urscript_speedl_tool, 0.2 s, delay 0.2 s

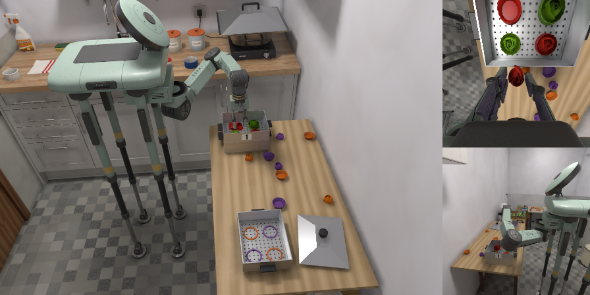R 45 996 1300, 0 100 -1, 100 0 5, 35. Base. Camera 1311, -3 66 75, 100 4 0

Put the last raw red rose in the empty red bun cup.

speedl(in_tool([0.223, -0.026, 0.020, 0.00, 0.00, 0.00]), a=5)
rq_move(186)
set_base([0.000, 0.000, 0.00])
